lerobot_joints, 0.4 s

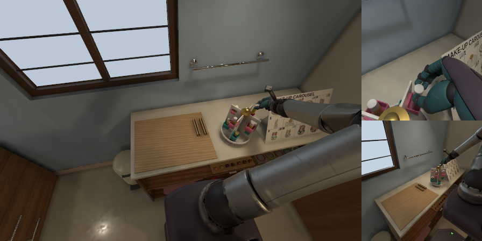R joints 86 43 43 101 2 3 3, 484 -394 256, 45 26 -85, 54 -84 2, 14, tips 15 32 124, 24 61 125, 6 61 125, -10 42 57, -22 41 52. Torso joints 794. Base. Head -11 52. Camera 15 136 853, 60 -12 -79, -20 -98 0
{"j1.pos": 86.0, "j2.pos": 43.1, "j3.pos": 42.9, "j4.pos": 101.3, "j5.pos": 2.0, "j6.pos": 3.4, "j7.pos": 3.4, "grip.pos": 15, "thumb_x.pos": 15.3, "thumb_y.pos": 32.2, "thumb_z.pos": 124.4, "index_x.pos": 23.6, "index_y.pos": 61.5, "index_z.pos": 125.5, "middle_x.pos": 6.4, "middle_y.pos": 61.3, "middle_z.pos": 125.4, "ring_x.pos": -10.5, "ring_y.pos": 41.9, "ring_z.pos": 57.4, "little_x.pos": -21.8, "little_y.pos": 41.4, "little_z.pos": 52.1, "t1.pos": 794.1, "forward.pos": 0.0, "left.pos": 0.0, "turn_left.pos": 0.0, "pan.pos": -11.4, "tilt.pos": 52.0}

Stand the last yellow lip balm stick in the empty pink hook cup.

{"j1.pos": 84.1, "j2.pos": 42.6, "j3.pos": 41.0, "j4.pos": 101.1, "j5.pos": 2.3, "j6.pos": 3.8, "j7.pos": 4.0, "grip.pos": 0, "thumb_x.pos": 16.1, "thumb_y.pos": 38.9, "thumb_z.pos": 122.5, "index_x.pos": 23.4, "index_y.pos": 58.4, "index_z.pos": 124.6, "middle_x.pos": 6.2, "middle_y.pos": 59.1, "middle_z.pos": 125.0, "ring_x.pos": -10.7, "ring_y.pos": 42.0, "ring_z.pos": 57.3, "little_x.pos": -21.4, "little_y.pos": 41.5, "little_z.pos": 52.0, "t1.pos": 794.1, "forward.pos": 0.0, "left.pos": 0.0, "turn_left.pos": 0.0, "pan.pos": -11.2, "tilt.pos": 52.0}
